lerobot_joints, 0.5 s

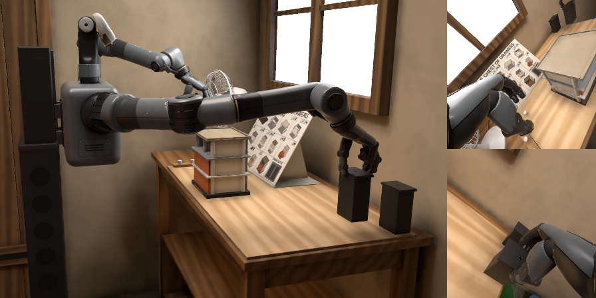R joints 68 76 -55 53 93 -62 -7, 685 -577 938, 0 0 -100, 100 -2 0, 48, tips 17 13 123, 26 77 125, 6 77 124, -14 42 57. L joints 3 130 22 137 114 -44 35, 462 170 1017, -1 0 -100, -91 42 1, 50, tips 17 -13 123, 27 -80 124, 6 -80 124, -13 -40 67. Torso joints 514. Base. Camera -60 -1633 1262, 32 92 -21, 94 -33 1
{"right_j1.pos": 67.6, "right_j2.pos": 75.5, "right_j3.pos": -54.5, "right_j4.pos": 53.3, "right_j5.pos": 92.6, "right_j6.pos": -61.5, "right_j7.pos": -7.4, "right_grip.pos": 50, "right_thumb_x.pos": 16.5, "right_thumb_y.pos": 13.0, "right_thumb_z.pos": 123.4, "right_index_x.pos": 26.3, "right_index_y.pos": 77.2, "right_index_z.pos": 124.6, "right_middle_x.pos": 5.6, "right_middle_y.pos": 77.2, "right_middle_z.pos": 124.3, "right_ring_x.pos": -13.5, "right_ring_y.pos": 42.3, "right_ring_z.pos": 56.8, "left_j1.pos": 3.1, "left_j2.pos": 129.6, "left_j3.pos": 22.4, "left_j4.pos": 137.1, "left_j5.pos": 113.9, "left_j6.pos": -44.1, "left_j7.pos": 35.3, "left_grip.pos": 52, "left_thumb_x.pos": 17.1, "left_thumb_y.pos": -13.2, "left_thumb_z.pos": 123.4, "left_index_x.pos": 26.6, "left_index_y.pos": -80.2, "left_index_z.pos": 124.1, "left_middle_x.pos": 5.6, "left_middle_y.pos": -79.9, "left_middle_z.pos": 124.4, "left_ring_x.pos": -13.1, "left_ring_y.pos": -40.4, "left_ring_z.pos": 66.8, "t1.pos": 513.6, "forward.pos": 0.0, "left.pos": 0.0, "turn_left.pos": 0.0}

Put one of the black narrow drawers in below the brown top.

{"right_j1.pos": 67.9, "right_j2.pos": 75.1, "right_j3.pos": -54.6, "right_j4.pos": 52.5, "right_j5.pos": 92.5, "right_j6.pos": -61.6, "right_j7.pos": -7.8, "right_grip.pos": 34, "right_thumb_x.pos": 17.7, "right_thumb_y.pos": 30.9, "right_thumb_z.pos": 120.6, "right_index_x.pos": 25.4, "right_index_y.pos": 68.7, "right_index_z.pos": 123.5, "right_middle_x.pos": 5.6, "right_middle_y.pos": 67.6, "right_middle_z.pos": 122.1, "right_ring_x.pos": -13.3, "right_ring_y.pos": 41.5, "right_ring_z.pos": 57.3, "left_j1.pos": 2.6, "left_j2.pos": 129.9, "left_j3.pos": 22.6, "left_j4.pos": 136.8, "left_j5.pos": 113.9, "left_j6.pos": -43.8, "left_j7.pos": 35.2, "left_grip.pos": 53, "left_thumb_x.pos": 18.0, "left_thumb_y.pos": -13.8, "left_thumb_z.pos": 123.2, "left_index_x.pos": 26.5, "left_index_y.pos": -80.3, "left_index_z.pos": 124.1, "left_middle_x.pos": 5.6, "left_middle_y.pos": -80.4, "left_middle_z.pos": 124.4, "left_ring_x.pos": -13.3, "left_ring_y.pos": -40.4, "left_ring_z.pos": 66.9, "t1.pos": 513.7, "forward.pos": -130.4, "left.pos": 0.0, "turn_left.pos": 0.0}
